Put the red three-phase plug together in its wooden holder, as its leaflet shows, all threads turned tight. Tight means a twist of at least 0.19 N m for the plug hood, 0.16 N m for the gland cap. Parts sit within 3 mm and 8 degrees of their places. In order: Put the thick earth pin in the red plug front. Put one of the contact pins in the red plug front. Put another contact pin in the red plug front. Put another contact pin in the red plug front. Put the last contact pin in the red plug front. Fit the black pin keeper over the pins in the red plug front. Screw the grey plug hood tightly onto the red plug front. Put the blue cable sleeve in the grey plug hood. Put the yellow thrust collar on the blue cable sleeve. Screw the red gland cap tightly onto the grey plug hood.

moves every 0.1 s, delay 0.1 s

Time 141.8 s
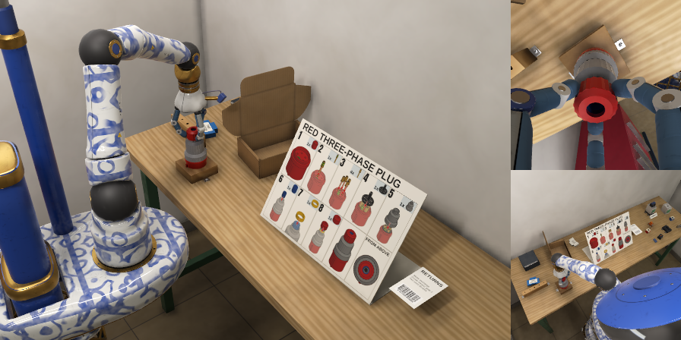C536 R448743626500600500456500410038t500473646i523513646m477513646e411648562

Rt500499500i501500500m499500500
R500500500499498499500t500499500i501501500m499501500
R500500500499485500500t500498500i501501500m499501500
R500500500500470500500t500498500i502501500m499501500
R500500500500457500500t500494500i505503500m495503500
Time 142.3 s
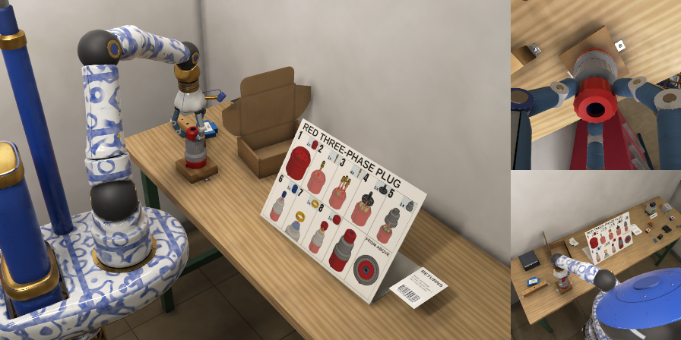C536 R448743626500600499465499406042t500471646i525515646m474514647e410648563

R499500500500448500500m495504500
R499500500500444500500i504502500m496503500
R500500499500444500500i502501500
R500499500500445500500
R499499500499444500500
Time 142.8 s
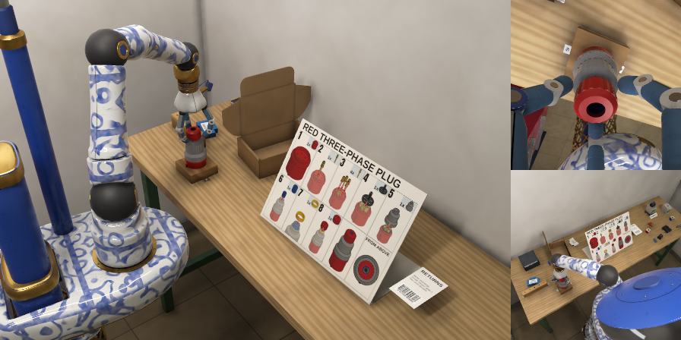C536 R448744626500600500556500417054t500465646i530517646m469518647e415646560

R499500500499444501500
R500500500500445501500e505499498
R500500499500445500500
R499500499500444500500
R500500499500444500500
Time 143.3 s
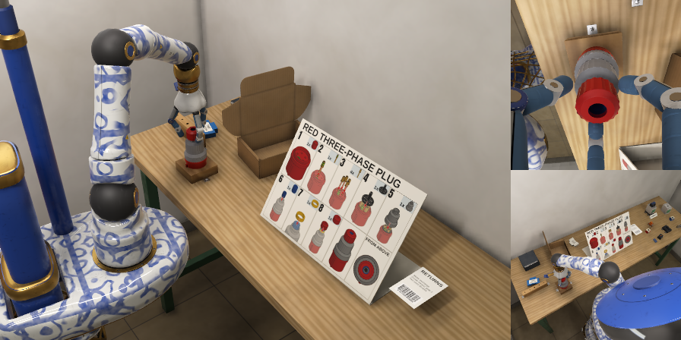C536 R448743626500600500600500510055t500465646i530517646m469518647e419646559

R501500499500445500500
R500500499499445500500
R500500499499444500500
R500500500500444501500
R500500500500444501500
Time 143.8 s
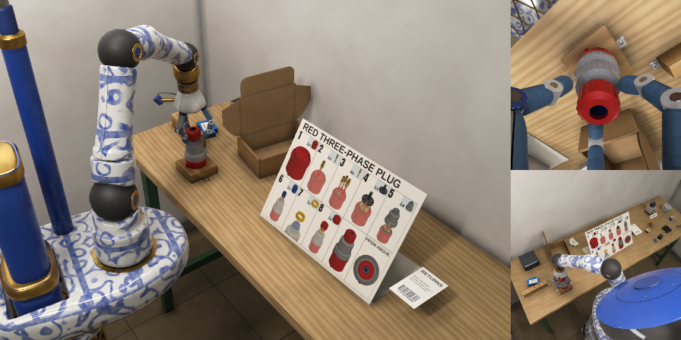C536 R448743626500600500539500592055t500465646i530517646m469518647e423645557

R501500500500444500500
R501500500500444500500
R501500499500445500500e503500499
R501500500500444500500
R500499500500444500500
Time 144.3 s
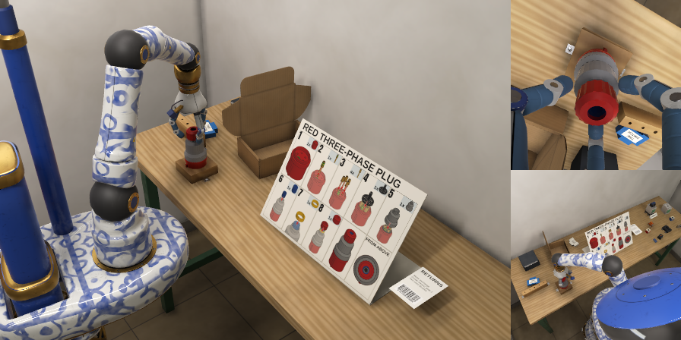C536 R448744625499600500438500579055t500465646i530517646m469518647e427645556

R500499500500444500500
R500500501500444500500
R500500501500445500500
R500500500500445500500
R500500500500444500500
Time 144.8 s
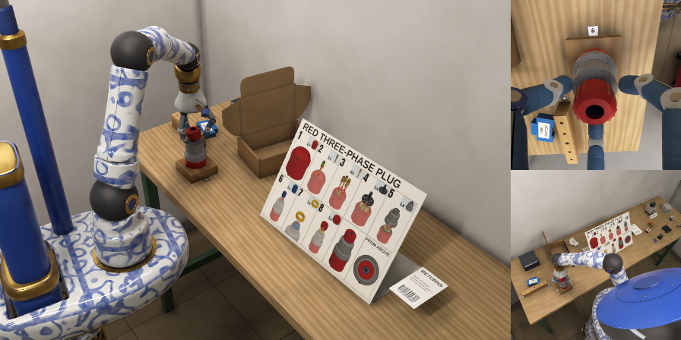C536 R448743626499600500401499483055t500465646i530517646m469518647e431646555

R500500501500444500500
R500500501501447500500
R500500500501458500500e502500498
R500500500500470500500e506501498
R499499500500484500500
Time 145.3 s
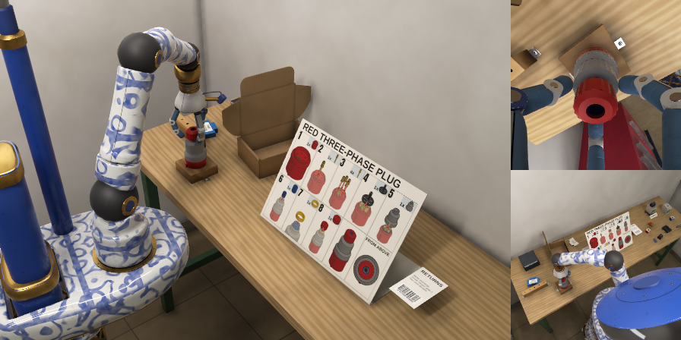C536 R448744626500600500459500409055t500465646i530517646m469518647e434646554

R501499500500495500500
hold
R499500500
Rt500502500i498499500m503498500
Rt500505500i496498500m505497500
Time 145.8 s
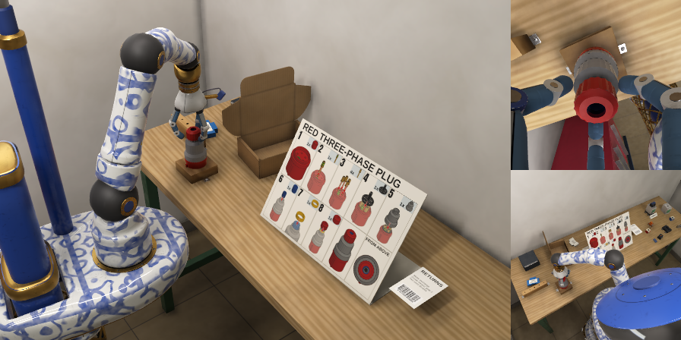C536 R448743626500600500473500404055t500465646i530517646m469518647e436646554

R500500500
Rt500505500i496498500m505497500
Rt500504500i496498500m505497500
Rt500504500i496498500m505497500
Rt500499500i496498500m505497500
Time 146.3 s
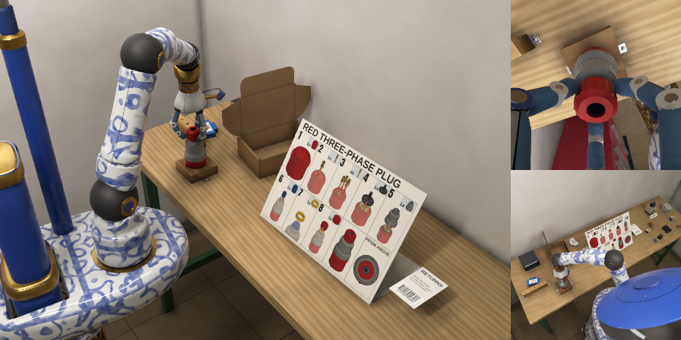C536 R448743626500600500473500404042t500471647i526515646m475514647e436646554

Rt500504499i496497499m505497498
Rt500510496i488493495m513493494
Rt500517494i481489491m519489490
R500500500500502500500t500517493i480488490m520489489
R501500500500514500500
R501499499500528500500
R501499499500542500500m518488490
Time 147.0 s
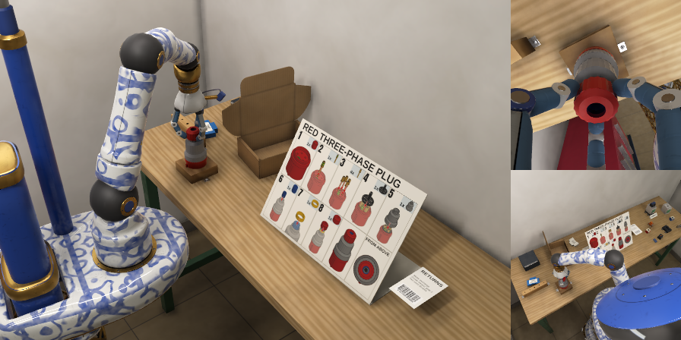C536 R448744626500600500464500407038t500473646i524514646m478513646e436646554

R501500499500551500500
R500500499500554500500
R500500499500555500500
R500500498500555500500
R500500498500555500500
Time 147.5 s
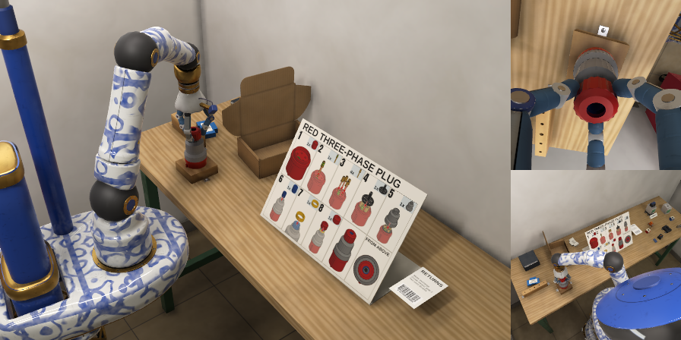C536 R448744626500600500404500473038t500473646i524514646m478513646e432646555

R500500499500555500500
R500500499499555500500
R500500499499555500500
R500501499500554500500
R499501499500554500500
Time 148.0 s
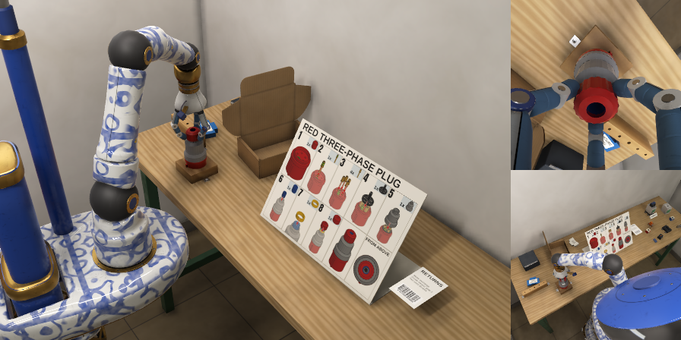C536 R448744626500600500429500571038t500473646i524514646m478513646e429645556

R499500499500555500500
R499501499500555500500
R499501500500555500500
R499501500500555500500
R500501500500555500500
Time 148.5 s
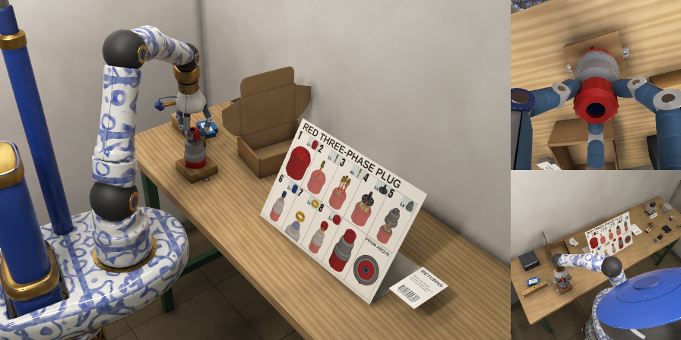C536 R448744626500600500526500597038t500473646i524514646m478513646e426645557

R500501500500555500500
R500501500500555500500
R499500500500554500500
R499500500500554500500
R500501501500555500500e490501505
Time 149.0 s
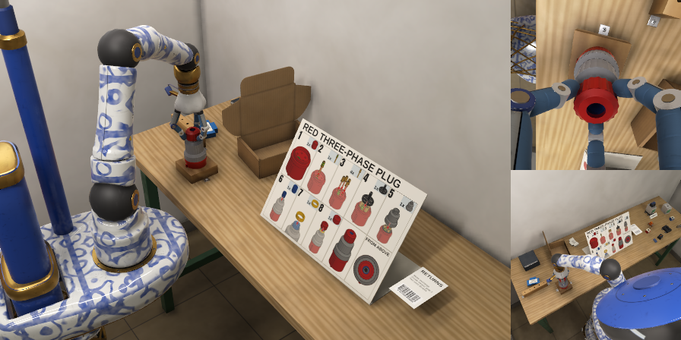C536 R448744626500600500597500525038t500473646i524514646m478513646e422646558

R500500501500555500500
R500500500500555500500
R501500500500554499500
R501500500500551499500
R500500500500546500500
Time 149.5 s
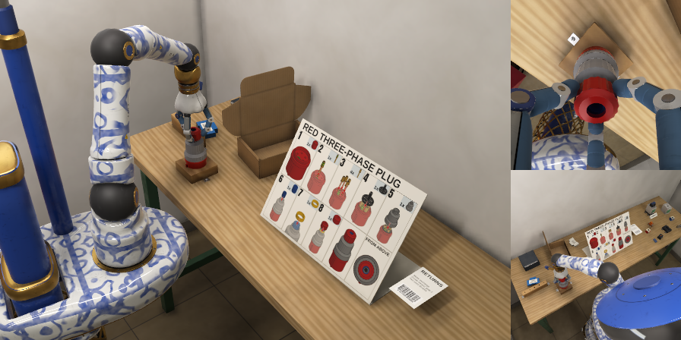C536 R448744626500600500570500429038t500473646i524514646m478513646e418646560

R501500500500538500500
R501500500500531500500
R501500500500528500500
R501500500500528500500i479490490m516486491
R501500500500528499500
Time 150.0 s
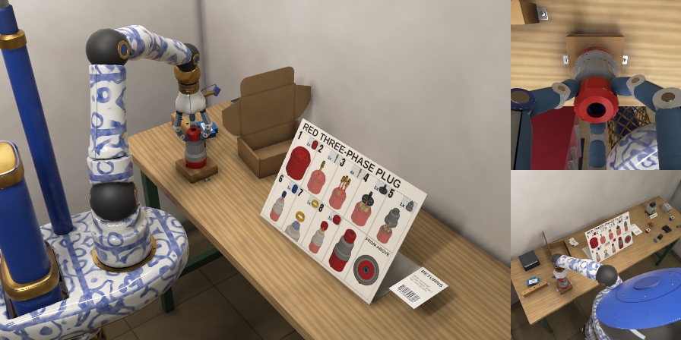C536 R448744626499600500508500400038t500473646i525511646m480515646e415647561

R501500499500528499500i478493490m515484492
R501500499500526500500
R502500499500522500500i476495490m513482492e490503505
R502499499500513500500i475498490m511479491
Ri474501491m510476491
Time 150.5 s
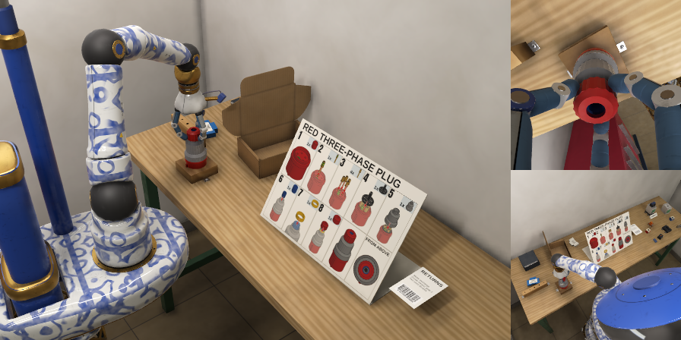C536 R448745626499600500461500408038t500473646i527507645m482518646e412648563

R502499499500502500500i473503491
R501499499m509475491
R501500499500502499500t500512496i480499493m510482493
Rt500504499i494501499m504494498
R500500500500502500500t500499500i502500500m502500500
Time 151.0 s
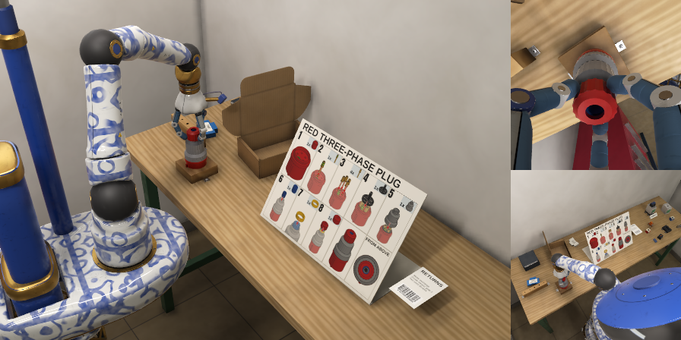C536 R448745626500600500458500409038t500473646i525507645m480518646e411648563

R500500500t500499500i503501500m501500500
R500500500500502500500t500498500i503502500m500499500e495502502
Rt500498500i503502500m499499500
R500499500t500494500i505505501m493501500
R501492500500496500500t500489500i508510501m485504500
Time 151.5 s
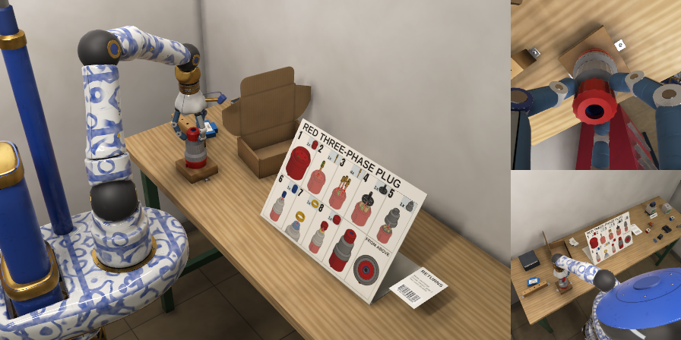C536 R448745626499600500456500410044t500470646i529508645m479520647e410648563

R500483499500491500500t500486500i510512501m480504499
R499474498500487500500t500490500i507510501m487502500
R498468496499485500500t500495500i504506500
R496466488499484500500i502503500m499499500
R493468481500484500500i501502500
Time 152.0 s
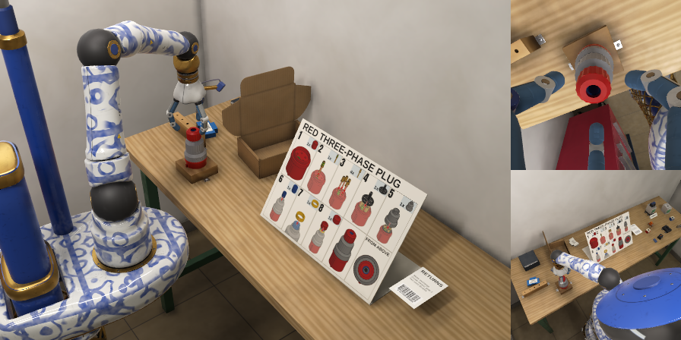C536 R448734625500600500472500404073t500455646i538521647m461523646e411645558

R492471477500486500500
R492474478499488500500
R494480483499491500500
R496487488499494501500
R498494494499497501500
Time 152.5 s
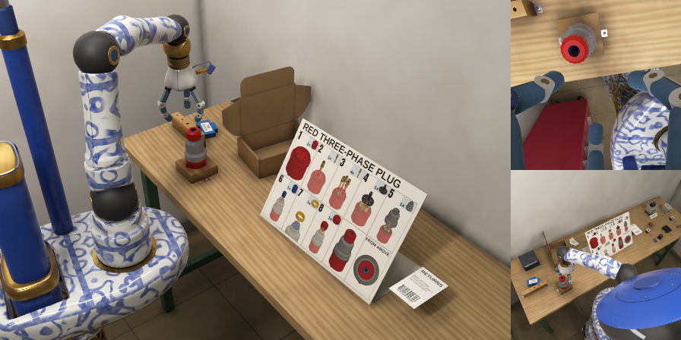C536 R445719614500600500497500400074t500455647i539522647m461523646e415639540

hold
R500500500500500500500
hold
hold
hold
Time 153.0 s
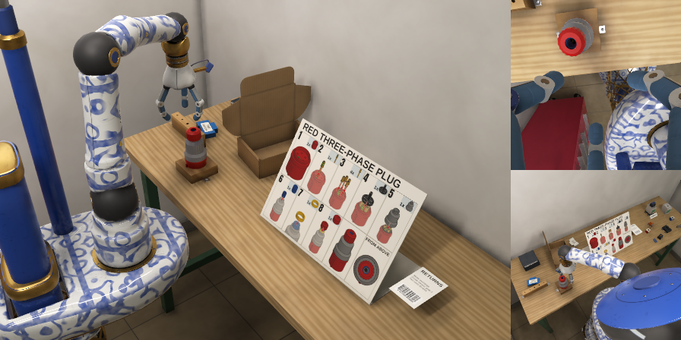C536 R444717613500600500500500400074t500455647i539522647m461523646e416639538

hold
hold
hold
hold
hold
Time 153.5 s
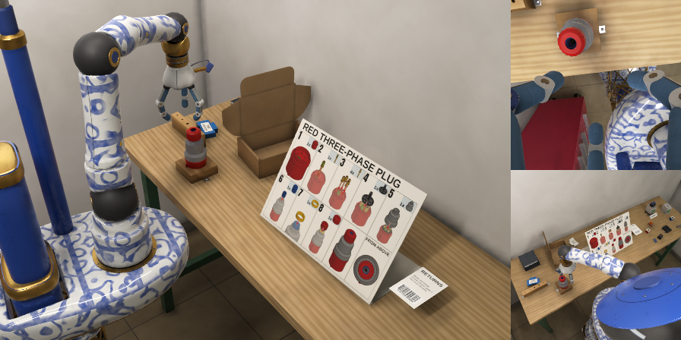C536 R444717613500600500500500400074t500455647i539522647m461523646e416639538

hold
hold
hold
hold
hold
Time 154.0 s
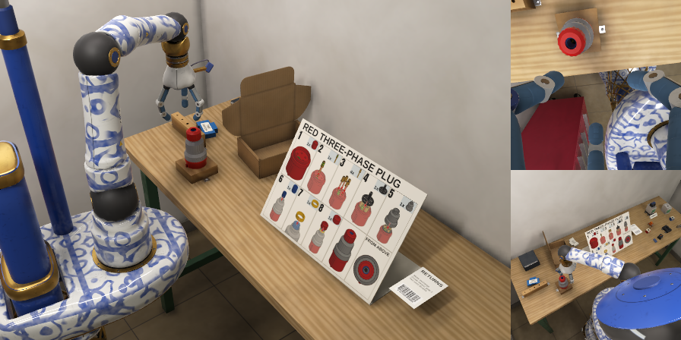C536 R444717613500600500500500400074t500455647i539522647m461523646e416639538

done
